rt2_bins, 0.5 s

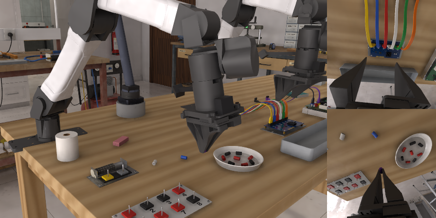R 457 -102 881, 17 10 -98, 9 99 12, 7. L 397 297 926, -2 0 -100, 5 100 0, 75. Camera 873 -530 1133, -76 59 -28, 61 79 1

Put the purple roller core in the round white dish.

0 142 216 119 138 106 156 255 128 128 128 128 128 128 0
